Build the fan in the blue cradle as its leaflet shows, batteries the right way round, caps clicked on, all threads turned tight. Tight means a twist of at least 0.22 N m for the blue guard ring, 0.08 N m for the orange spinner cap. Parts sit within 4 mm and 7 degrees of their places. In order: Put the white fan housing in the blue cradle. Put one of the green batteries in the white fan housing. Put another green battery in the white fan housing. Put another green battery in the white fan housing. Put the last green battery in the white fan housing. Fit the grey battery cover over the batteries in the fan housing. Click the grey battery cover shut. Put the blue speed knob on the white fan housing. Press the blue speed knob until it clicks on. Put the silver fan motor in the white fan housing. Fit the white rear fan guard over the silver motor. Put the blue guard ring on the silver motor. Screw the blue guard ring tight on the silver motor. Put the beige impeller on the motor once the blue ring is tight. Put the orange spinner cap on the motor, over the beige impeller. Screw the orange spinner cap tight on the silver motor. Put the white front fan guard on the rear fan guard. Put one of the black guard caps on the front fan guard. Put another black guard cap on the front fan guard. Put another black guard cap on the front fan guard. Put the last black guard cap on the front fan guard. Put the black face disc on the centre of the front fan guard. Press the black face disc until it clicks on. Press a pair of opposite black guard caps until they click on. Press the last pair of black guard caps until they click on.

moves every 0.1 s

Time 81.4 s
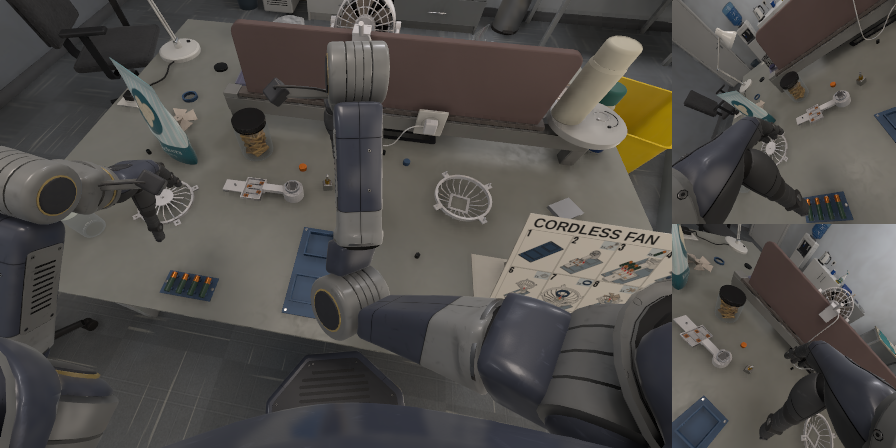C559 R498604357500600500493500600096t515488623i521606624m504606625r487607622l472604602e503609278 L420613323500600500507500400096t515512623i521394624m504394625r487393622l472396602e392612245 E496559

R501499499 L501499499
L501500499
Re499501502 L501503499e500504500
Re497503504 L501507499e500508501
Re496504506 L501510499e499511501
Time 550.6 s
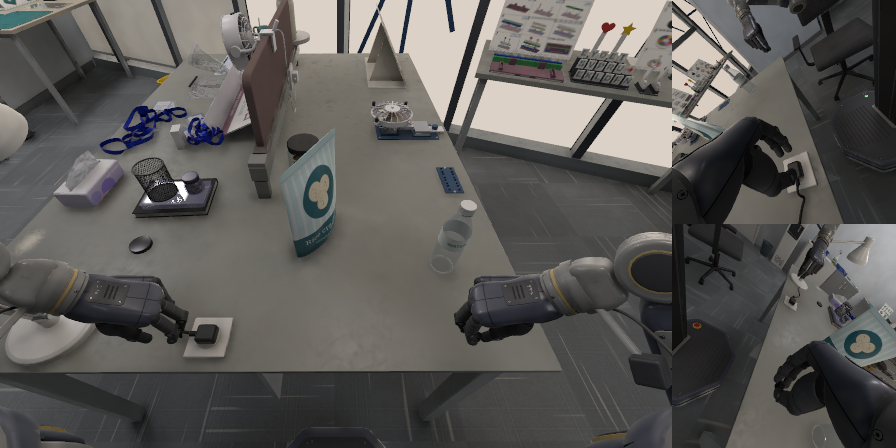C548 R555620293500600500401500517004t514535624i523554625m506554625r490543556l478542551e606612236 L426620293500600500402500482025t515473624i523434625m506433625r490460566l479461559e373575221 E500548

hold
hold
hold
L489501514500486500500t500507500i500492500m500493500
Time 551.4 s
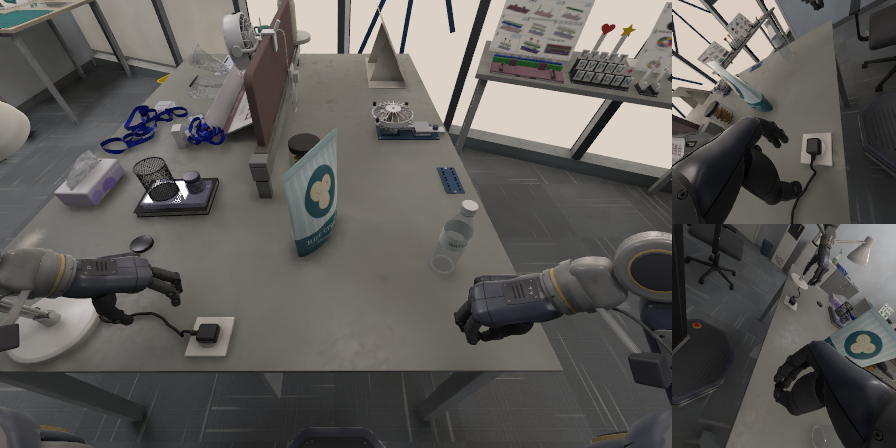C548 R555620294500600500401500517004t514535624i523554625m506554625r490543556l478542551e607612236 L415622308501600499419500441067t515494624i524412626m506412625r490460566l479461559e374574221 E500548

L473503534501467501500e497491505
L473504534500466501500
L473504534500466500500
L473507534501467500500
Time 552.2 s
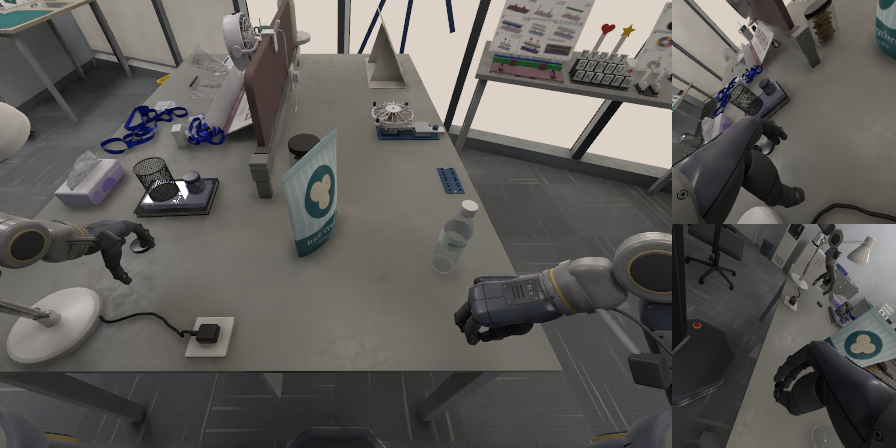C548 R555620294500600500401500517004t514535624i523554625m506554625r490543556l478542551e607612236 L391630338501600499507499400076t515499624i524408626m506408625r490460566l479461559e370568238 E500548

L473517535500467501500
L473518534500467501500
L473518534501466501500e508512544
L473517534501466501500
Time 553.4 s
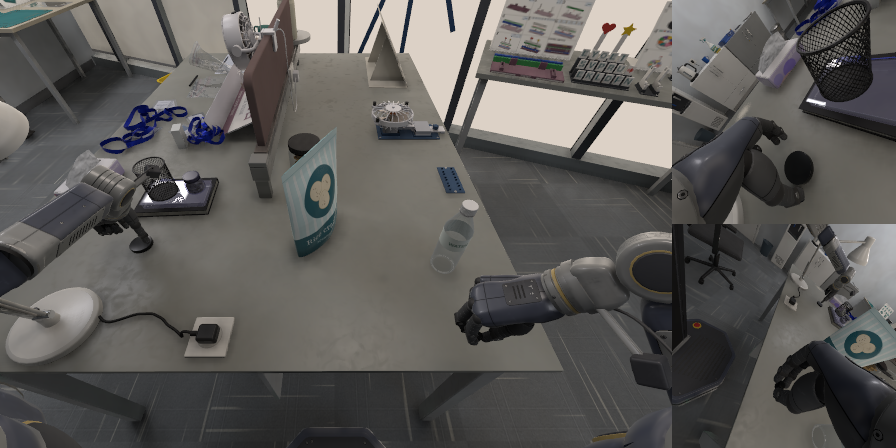C548 R555619293500600500401500517004t514535625i523554625m506554625r490543556l478542551e607612236 L367646369500600500589499454076t515499624i524408626m506408625r490460566l479461559e383579279 E500548

hold
hold
L501508498
L501517496
L500518497
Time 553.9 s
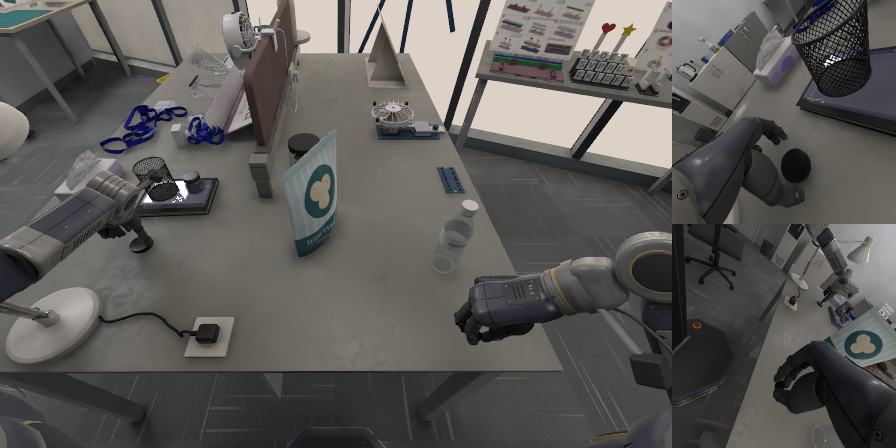C548 R555619293500600500401500517004t514535625i523554625m506554625r490543556l478542551e607612236 L367650369500600500588500453076t515499624i524408626m506408625r490460566l479461559e383581279 E500548

L500514498500499500500
L500509499
L500505499
L500502499
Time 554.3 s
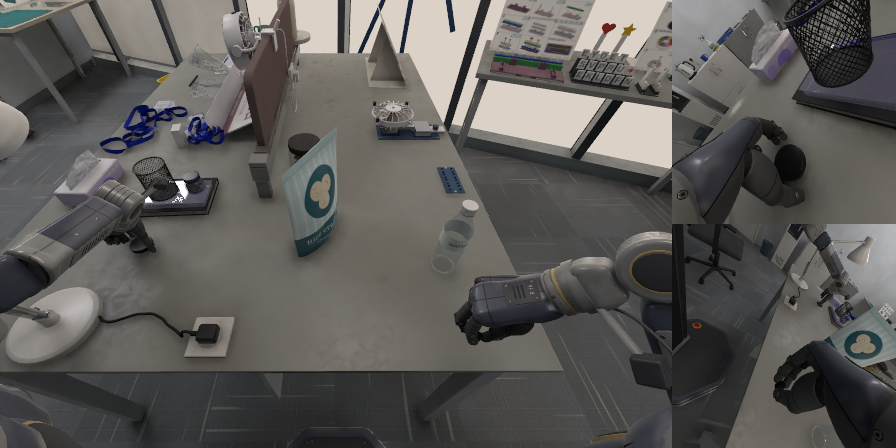C548 R555619293500600500401500517004t514535625i523554625m506554625r490543556l478542551e607612236 L367654369500600500589500454076t515499624i524408626m506408625r490460566l479461559e384583280 E500548

hold
Lm501500500
hold
Lt500494501i500503500m501504501
Ri499495498m500498499 Lt500486501i500511500m500512501
Lt500487500
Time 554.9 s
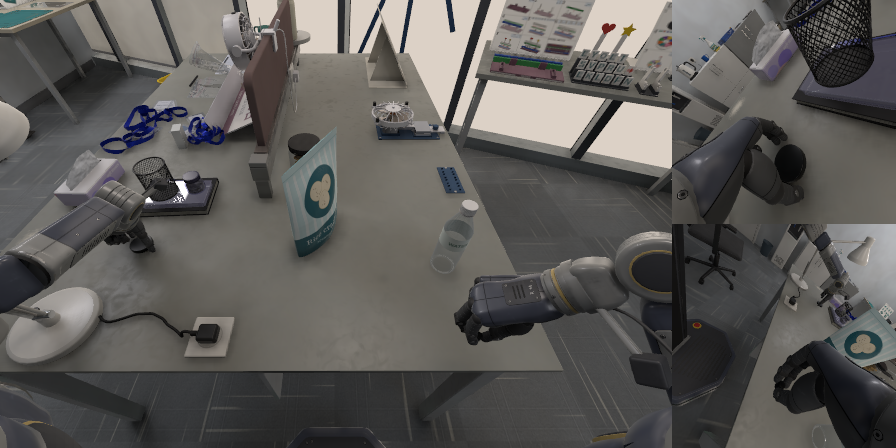C548 R555619293500600500401500517004t514535625i523554625m506554625r490543556l478542551e607612236 L366654369500600500589500454068t515494625i523412626m507410625r490460566l479461559e384583280 E500548

Li500511500m500512500
Lt500492500m500505500
Lt500503500i500500499m500505500
Lt500499500i500501500m500501500
Lt501494499i500504499m500504499r500499498l500500499
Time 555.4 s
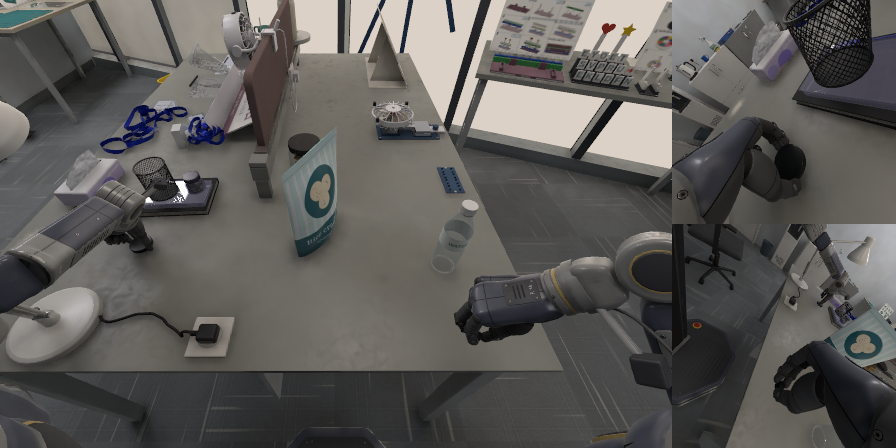C548 R555619293500600500401500517004t514535625i523554625m506554625r490543556l478542551e607612236 L367654369500600500589500454053t515488625i524419625m506420626r490460566l479461559e384583280 E500548

Lt501486498i500507499m500506498r500500497l500500497
Lt501486498
L501499498t501485498i499508500m500508499r500500497
L502490497t501485498r500500497l501499498
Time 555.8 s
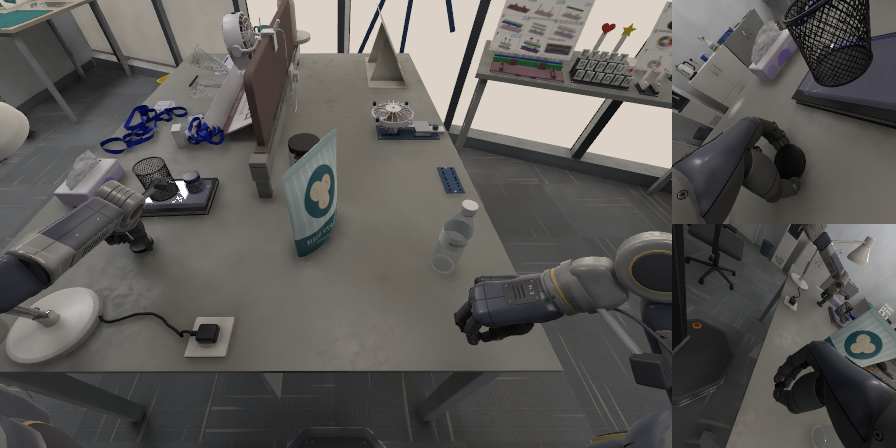C548 R555619293500600500401500517004t514535625i523554625m506554625r490543556l478542551e607612236 L367654369500600500589500454050t515486624i524421625m506421625r490460563l479461557e384583280 E500548

L504480494500502500500l501499498e492487492
L511476485501514500500i499508499r500500497l501499498
L519476474500526500500l500500498
L524477467500531500500e478487453
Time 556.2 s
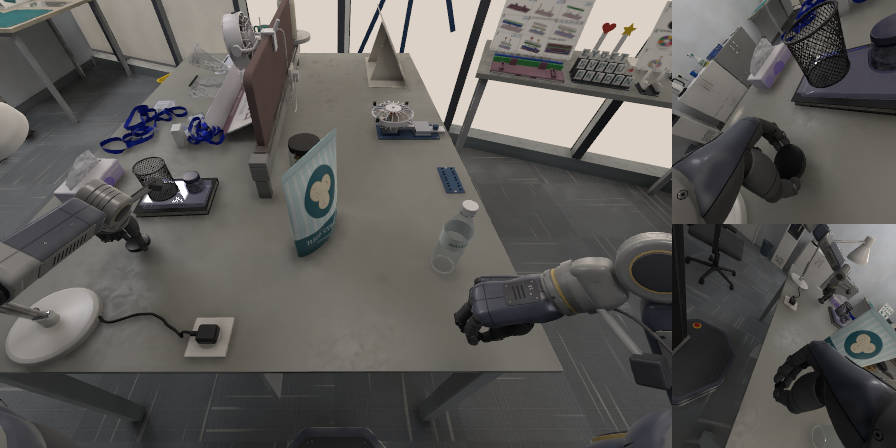C548 R555619293500600500401500517004t514535625i523554625m506554625r490543556l478542551e607612235 L372646362500600500578500437049t515486624i524421626m506421625r490460560l479460554e377579269 E500548

L527477465500533500500r500499497l500500498e482486452
L528478464500534500500e486484452
L528478464500534500500e490483454
L528478464500534499500r500499499l500499499e494481458
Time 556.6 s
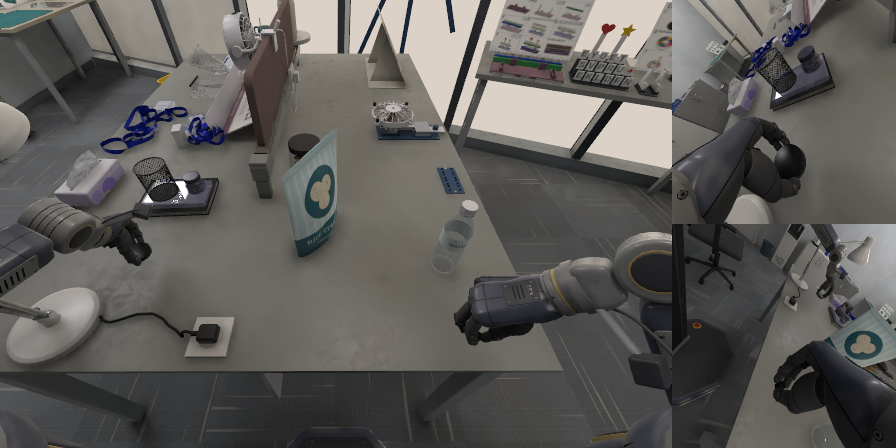C548 R555620294500600500401500517004t514535625i523554625m506554625r490543556l478542551e607612236 L383636347499600500539500408049t515486624i524421626m506421625r490459557l479460552e371572248 E500548

L528478464500534499500
L528481464500534499500
L528485465500534500500r499499499
L527488465500534500500
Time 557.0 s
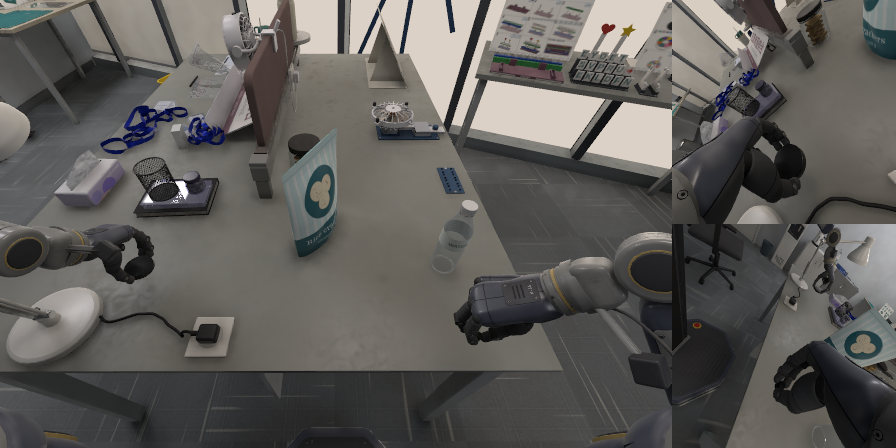C548 R555620294500600500401500517004t514535625i523554625m506554625r490543556l478542551e607612236 L395629332499600500489500401049t515486624i524421626m506421625r490458556l478459551e371566232 E500548

L528490464500534499500
L528492464500534499500e505509478
L528492465500534499500
L528492465499534499500
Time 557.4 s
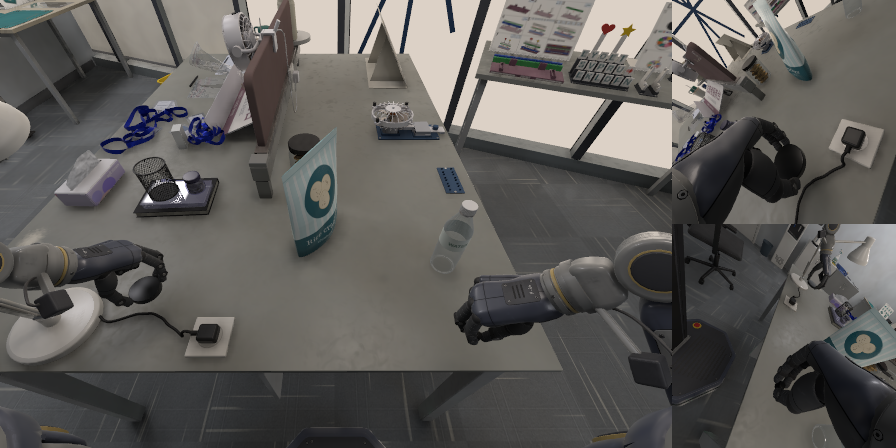C548 R555620294500600500401500517004t514535625i523554625m506554625r490543556l478542551e607612236 L407625317499600501442500418049t515486624i524421626m506421625r490458556l478459551e373569222 E500548

L528492464499534500500e503508494
L527491464500533500500e502503495
L527492465500533499500e500501497
L524493470500529499500
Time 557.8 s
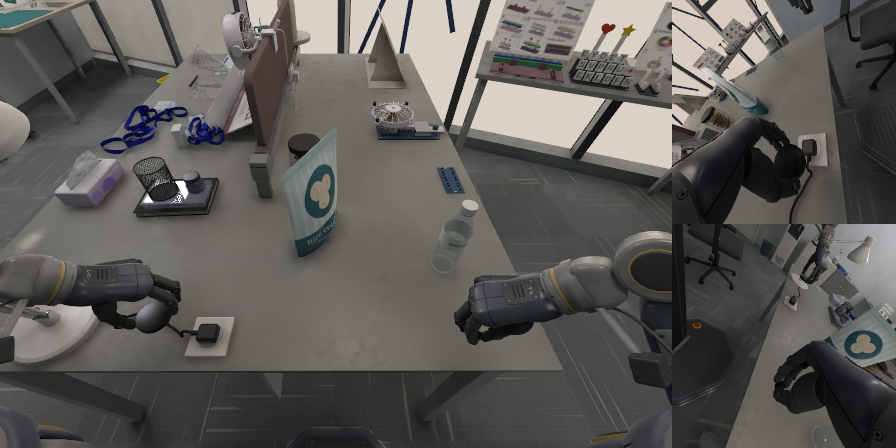C548 R555619294500600500401500517004t514535625i523554625m506554625r490543556l478542551e607612236 L419621301499600501410500456049t515486624i524421626m506421625r490458556l478459551e374571219 E500548

L519494475499524500500
L513496482499517500500
L508497489500510499500
Rm500498500 L504498494500505499500
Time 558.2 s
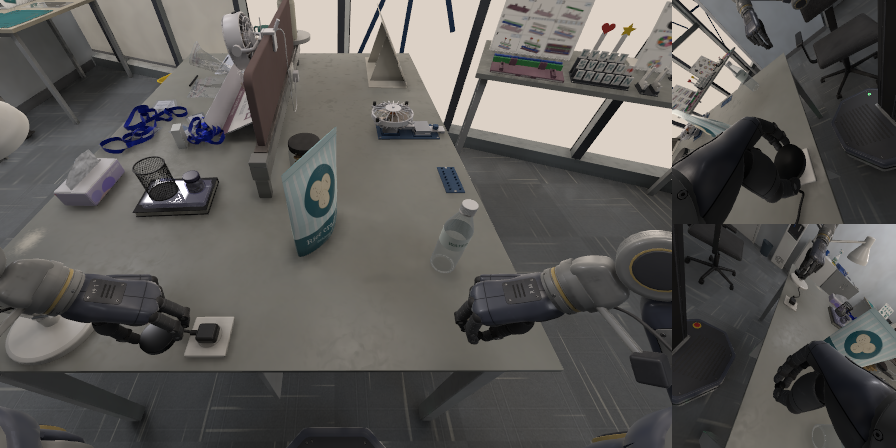C548 R555619294500600500401500517004t514535625i523554625m506554625r490543556l478542551e607612236 L425619293500600501402500481049t515486624i524421626m506421625r490458556l478459551e374572220 E500548

L502499497
Rt502508497
hold
hold
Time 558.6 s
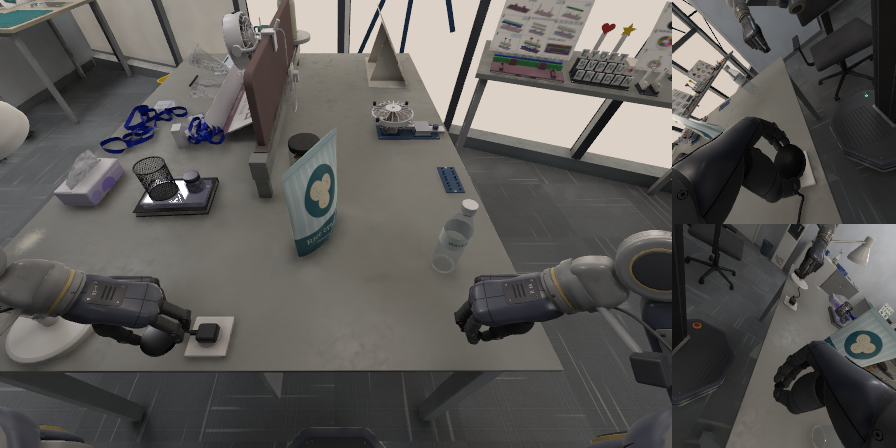C548 R555619294500600500401500517004t514535624i523554625m506555626r490543556l478542551e607612236 L426619293500600500402500482049t515486624i524421626m506421625r490458556l478459551e374572220 E500548

B499500500
B495500500
B489500500
B483500500
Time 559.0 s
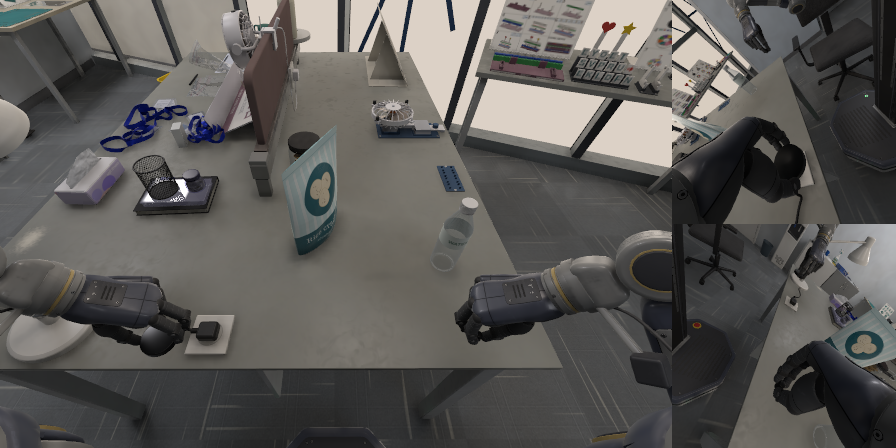C548 R555619293500600500401500517004t515535624i523554625m506555626r490543556l478542551e607612235 L426619292500600500402500482049t515486624i524421626m506421625r490458556l478459551e374572219 E500548

L500499497 B478500500
B472499501
B467499501
B462499500
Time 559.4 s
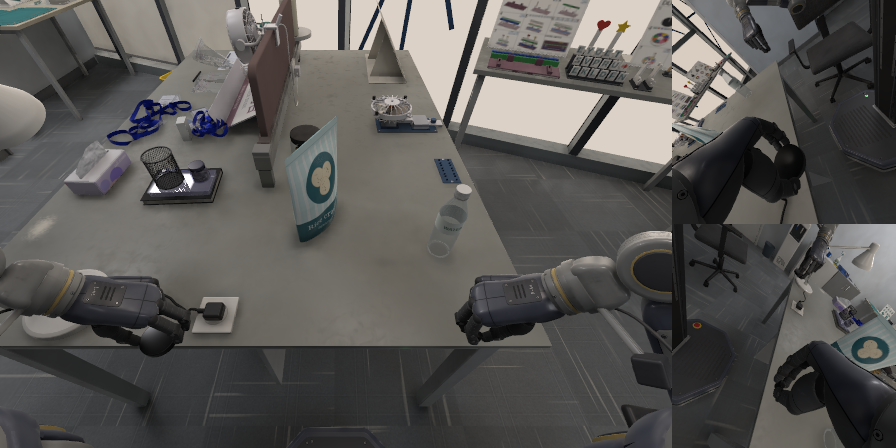C548 R555619293500600500401500517004t515535624i523554625m506555626r490543556l478542551e607612236 L426619293500600500402500482049t515486624i524421626m506421625r490458556l478459551e374572219 E500548

B458500500
B453499500
Rt501507498m500497498 B449499501
B445499501
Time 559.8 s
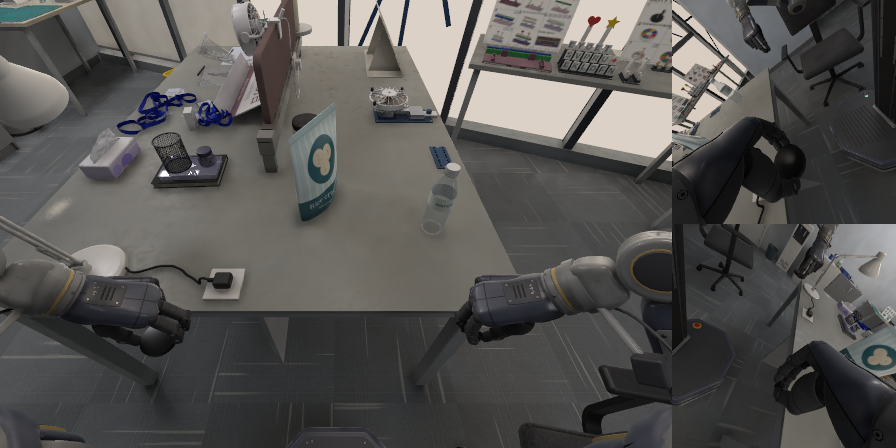C548 R555619293500600500401500517004t515535624i523554625m506555626r490543556l478542551e607612233 L426619293500600500402500482049t515486624i524421626m506421625r490458556l478459551e374572216 E500548

B441499500
B438499500
B435499501
B432499501
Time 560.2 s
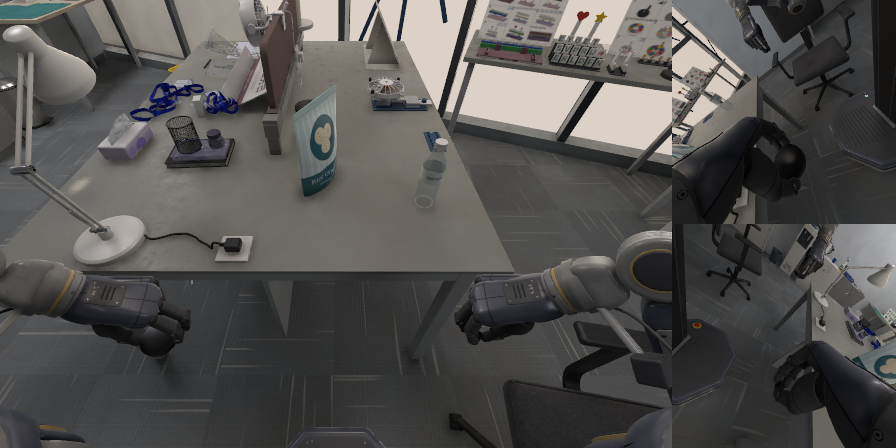C548 R555619293500600500401500517004t515535624i523554625m506554625r490543556l478542551e607612236 L426619293500600500402500482049t515486624i524421626m506421625r490458556l478459551e374572220 E500548

B430499500
B429499500
B428498501
B427498501
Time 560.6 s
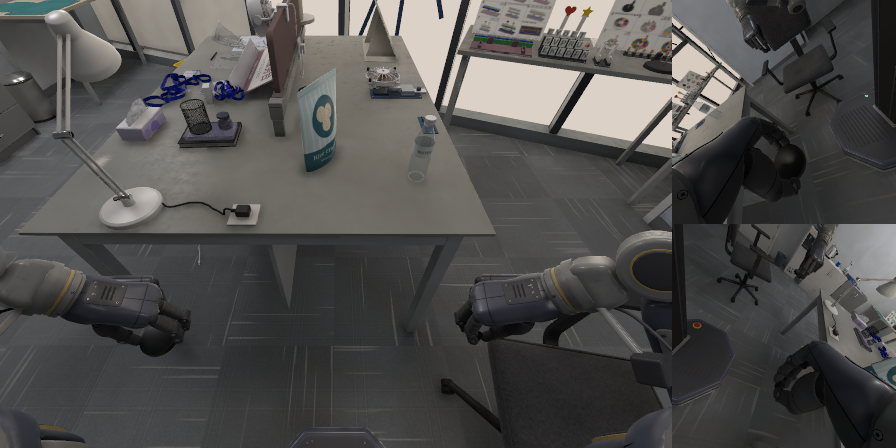C548 R555619294500600500401500517004t515535624i523554625m506554625r490543556l478542551e607612236 L426619293500600500402500482049t515486624i524421626m506421625r490458556l478459551e374572220 E500548

B426499501
B427499501
B427499501
B428499500
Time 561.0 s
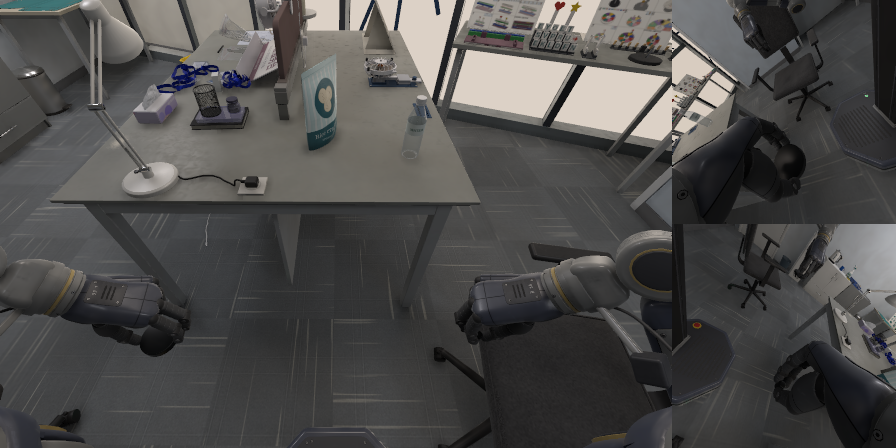C548 R555619294500600500401500517004t515535624i523554625m506554625r490543556l478542551e607612237 L426619293500600500402500482049t515486624i524421626m506421625r490458556l478459551e374572220 E500548

B430499500
B432498501
B434498501
B436499500
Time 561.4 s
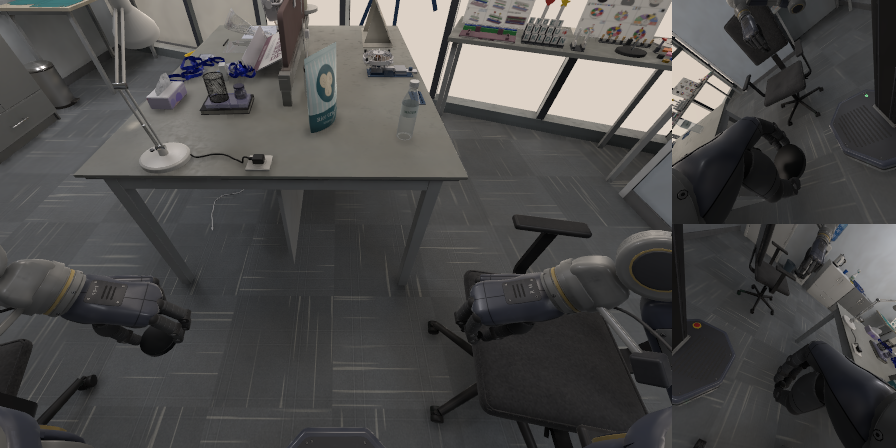C548 R555619294500600500401500517004t515535624i523554625m506554625r490543556l478542551e607612237 L426619293500600500402500482049t515486624i524421626m506421625r490458556l478459551e374572220 E500548

B439499500
B443499501
B447499501
B451499500
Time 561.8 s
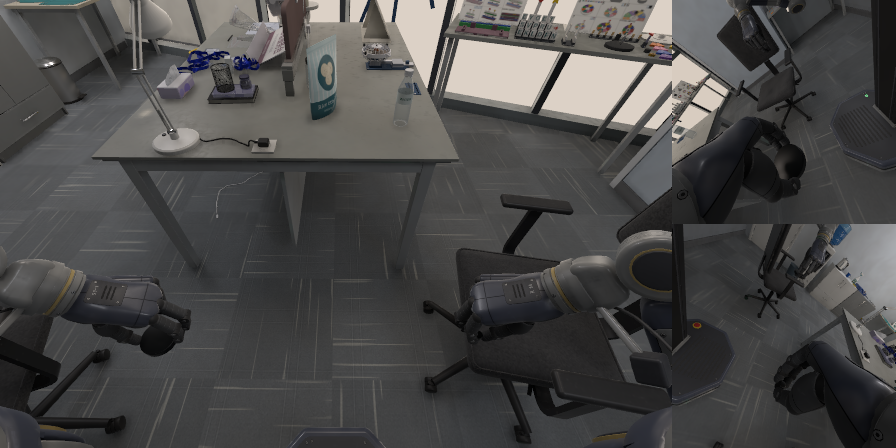C548 R555619294500600500401500517004t515535624i523554625m506554625r490543556l478542551e607612237 L426619293500600500402500482049t515486624i524421626m506421625r490458556l478459551e374572221 E500548

B455499500
B460499501
B465500501
B470500500
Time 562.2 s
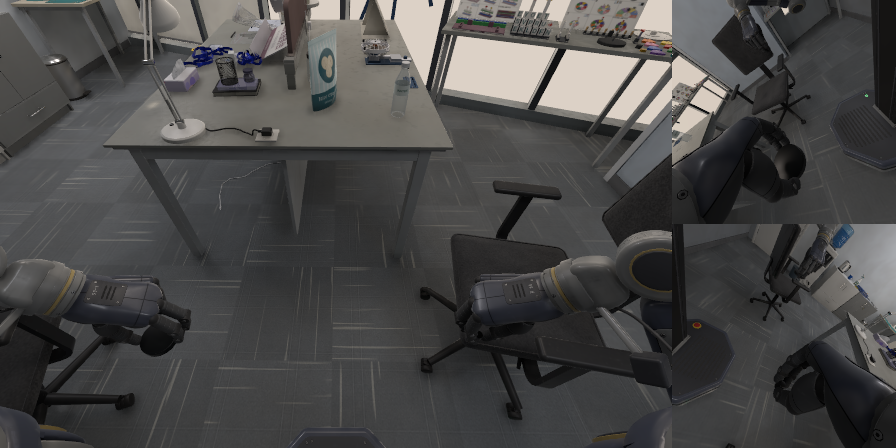C548 R555619294500600500401500517004t515535624i523554625m506554625r490543556l478542551e607612237 L426619293500600501402500482049t515486624i524421626m506421625r490458556l478459551e374572221 E500548

B475500500
B481499500
B487499500
B492500500
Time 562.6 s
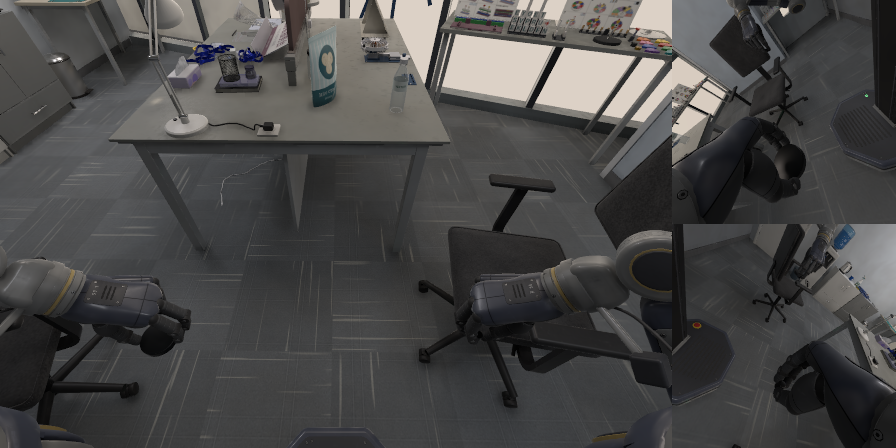C548 R555619294500600500401500517004t515535624i523554625m506554625r490543556l478542551e607612237 L426619293500600501402500482049t515486624i524421626m506421625r490458556l478459551e374572221 E500548

hold
Rt500506498i500496498 B499497500
B500493500
B499489501
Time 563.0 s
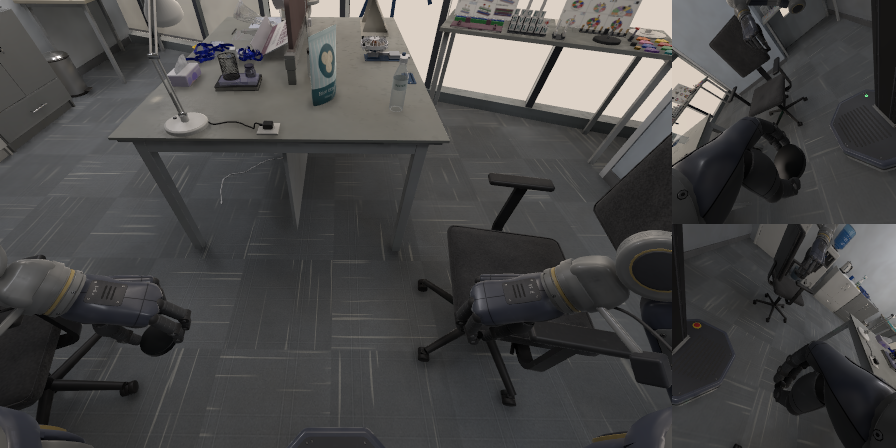C548 R555619294500600500401500517004t514535624i524554625m506554625r490543556l478542551e608612236 L426620293500600500402500482049t515486624i524421626m506421625r490458556l478459551e375572220 E500548

B498484501
B496480501
B496476501
B496472501
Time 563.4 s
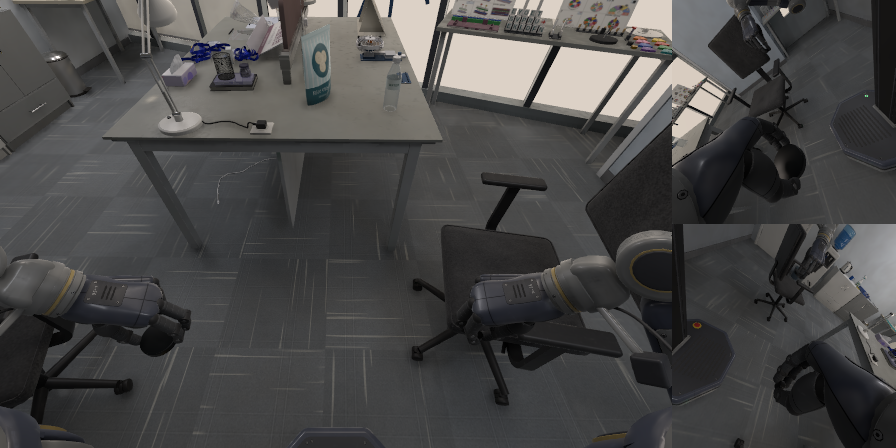C548 R555619294500600500401500517004t514535624i524554625m506554625r490543556l478542551e607612236 L426619293500600500402500482049t515486624i524421626m506421625r490458556l478459551e374572220 E500548

B495468501
B494465501
B494461501
Rt502507499i499497499 B494457502
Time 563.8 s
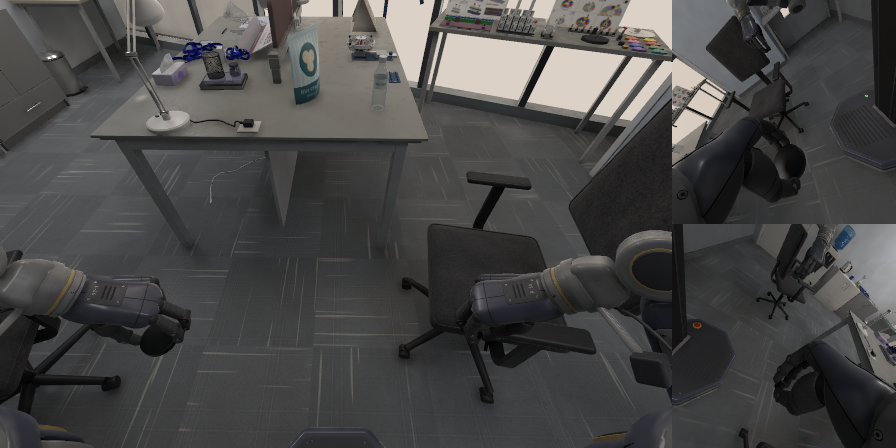C548 R555619294500600500401500517004t514535624i524554625m506554625r490543556l478542551e607612236 L426620293500600500402500482049t515486624i524421626m506421625r490458556l478459551e374572220 E500548

B493453502
B492450502
B492447502
B492445502
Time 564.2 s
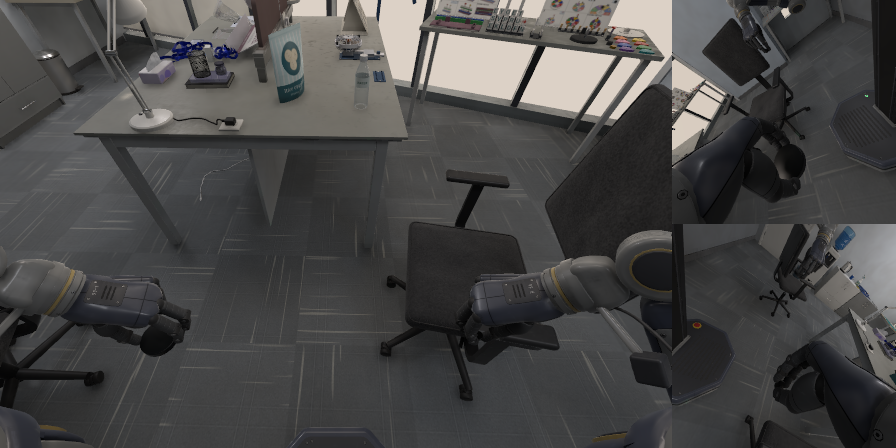C548 R555619294500600500401500517004t515535625i524554625m506554625r490543556l478542551e607612236 L426619293500600500402500482049t515486624i524421626m506421625r490458556l478459551e374572220 E500548

B491442502
B490439502
B490436502
B490434502
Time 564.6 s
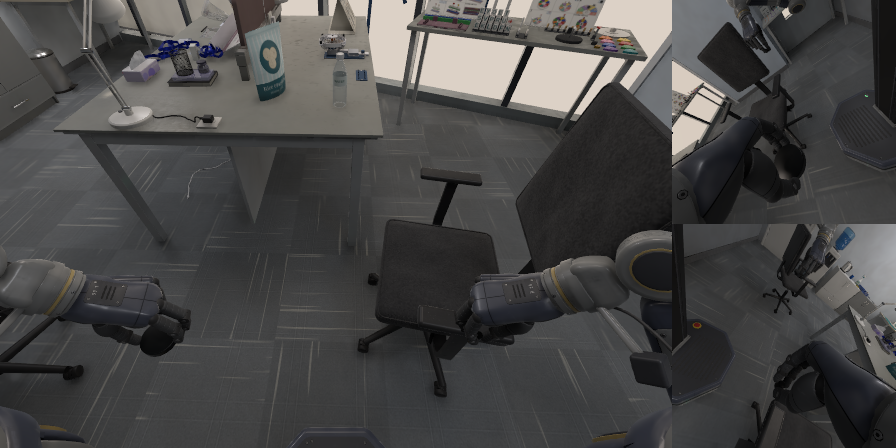C548 R555619294500600500401500517004t515535625i524554625m506554625r490543556l478542551e607612236 L426620293500600500402500482049t515486624i524421626m506421625r490458556l478459551e374572220 E500548

B490433503
B490431503
B489430503
B489428503
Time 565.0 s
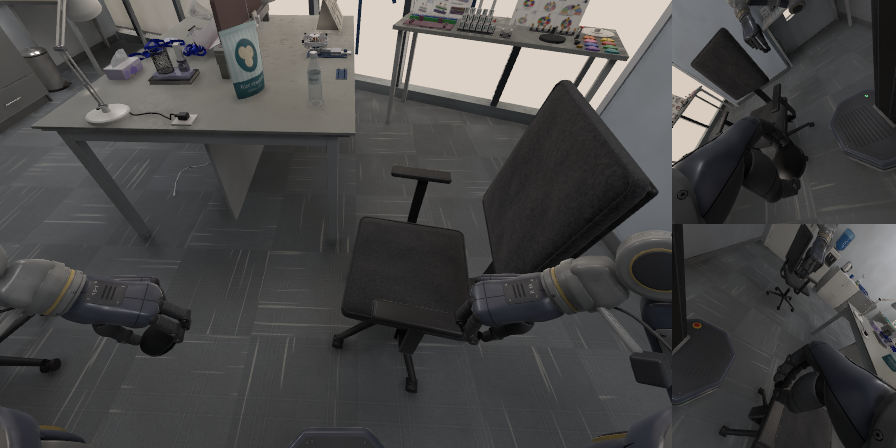C548 R555619294500600500401500517004t515535625i524554625m506554625r490543556l478542551e607612236 L426620293500600500402500482049t515486624i524421626m506421625r490458556l478459551e374572220 E500548

B489427503
B489426502
B489426502
B489426503
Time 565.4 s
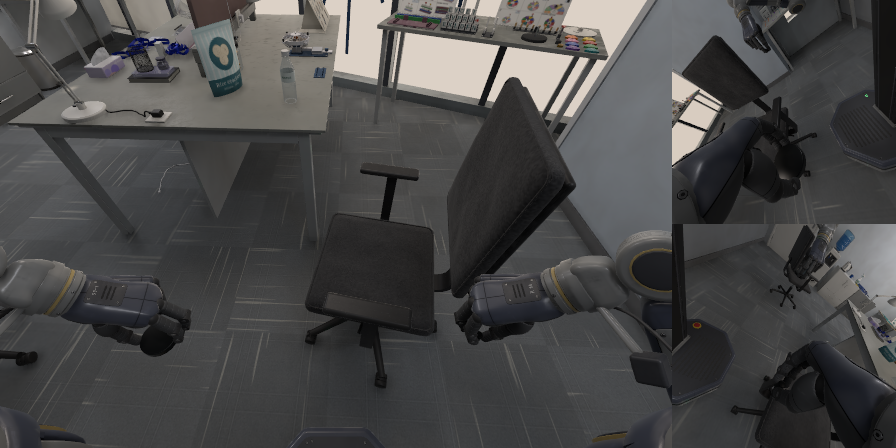C548 R555619294500600500401500517004t515535625i524554625m506554625r490543556l478542551e611612236 L426619293500600500402500482049t515486624i524421626m506421625r490458556l478459551e378572219 E500548

B488426503
B488426503
B489427503
B489428503
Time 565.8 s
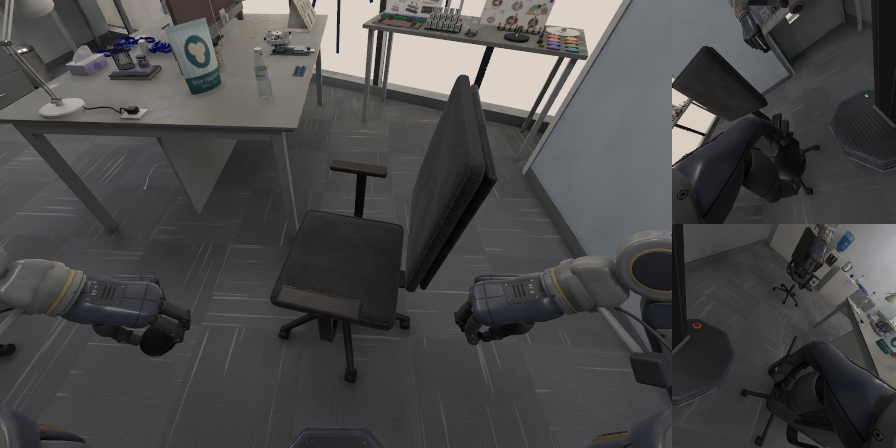C548 R555619294500600500401500517004t515535625i524554625m506554625r490543556l478542551e607612237 L426619293500600500402500482049t515486624i524421626m506421625r490458556l478459551e374572220 E500548

B489429502
B489430502
B490431503
B490433503
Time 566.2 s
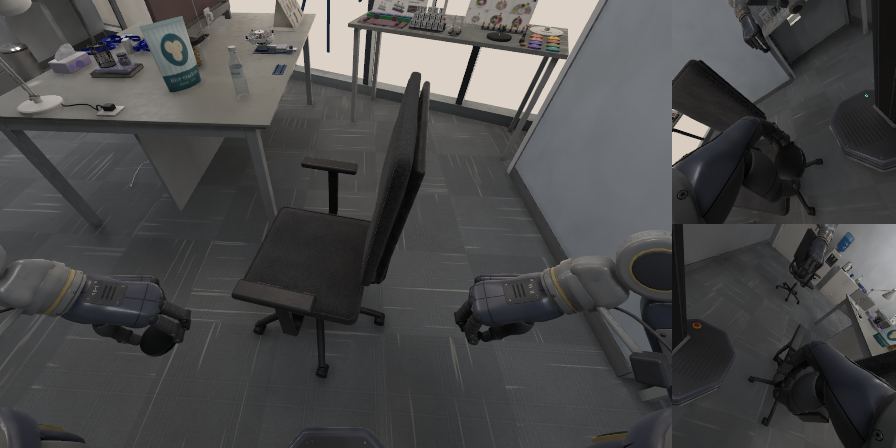C548 R555619294500600500401500517004t515535625i524554625m506554625r490543556l478542551e607612237 L426619293500600500402500482049t515486624i524421626m506421625r490458556l478459551e374572220 E500548

B490435502
B490437502
B491439503
B491442503
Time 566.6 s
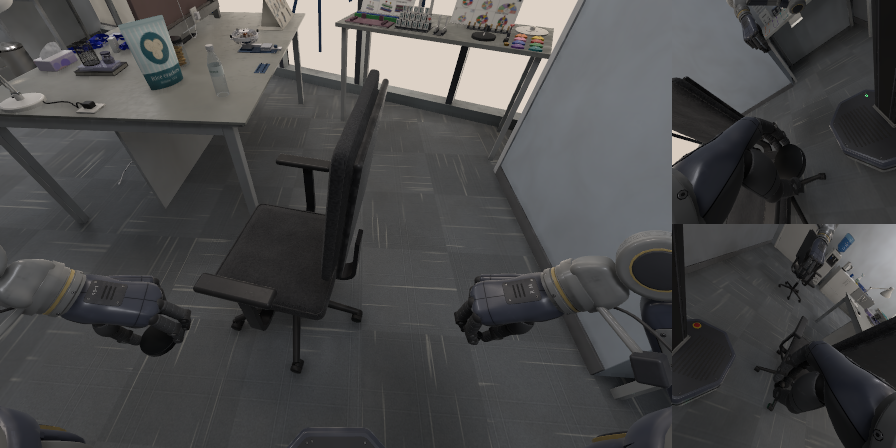C548 R555619294500600500401500517004t515535625i524554625m506554625r490543556l478542551e607612237 L426619293500600500402500482049t515486624i524421626m506421625r490458556l478459551e373572220 E500548

B492445502
B492448501
B493451502
B493455502
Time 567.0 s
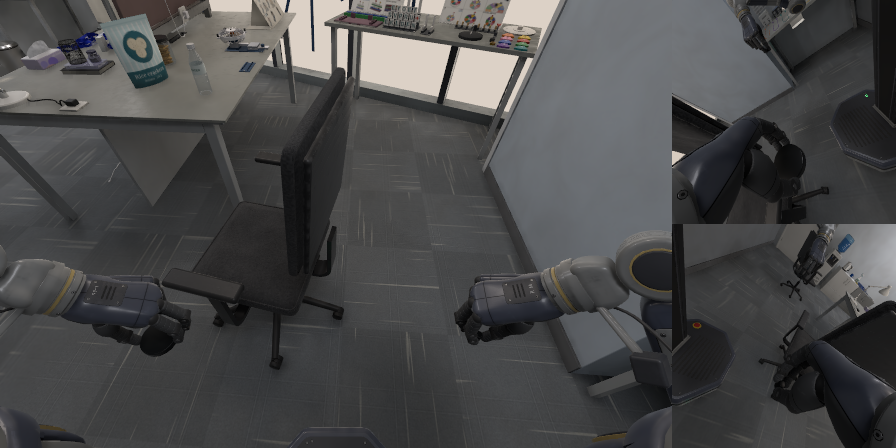C548 R555619294500600500401500517004t515535625i524554625m506554625r490543556l478542551e606612236 L426619293500600500402500482049t515486624i524421626m506421625r490458556l478459551e373572220 E500548

B493458502
B494461501
B495465501
B495469501
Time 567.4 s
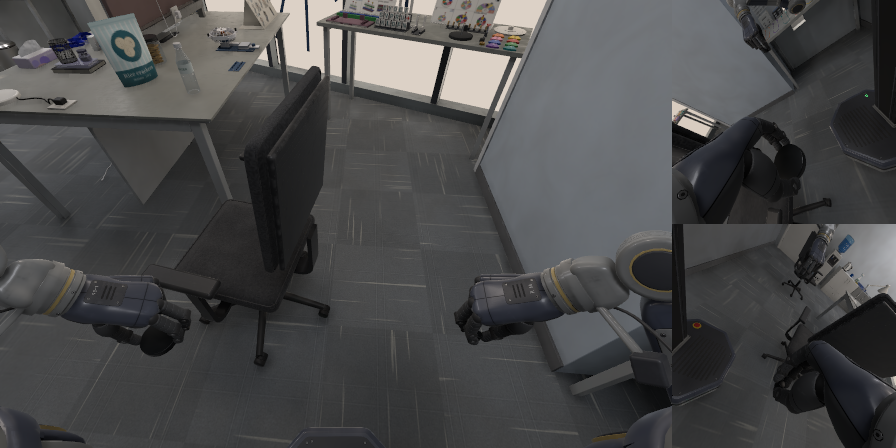C548 R555619294500600500401500517004t515535625i524554625m506554625r490543556l478542551e608612236 L426619293500600500402500482049t515486624i524421626m506421625r490458556l478459551e375572220 E500548

B496473501
B497477501
B497482501
B497486501
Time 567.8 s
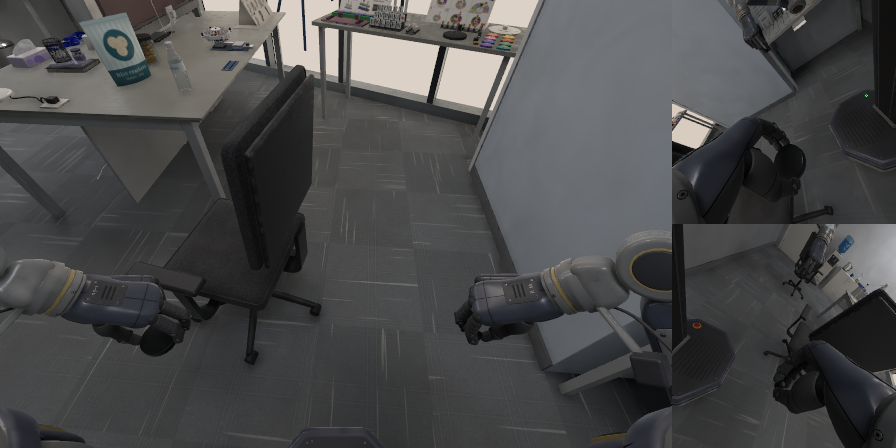C548 R555619294500600500401500517004t515535625i524554625m506554625r490543556l478542551e606612236 L426619293500600500402500482049t515486624i524421626m506421625r490458556l478459551e373572220 E500548

B498490500
B499494500
B500497501
B501495505
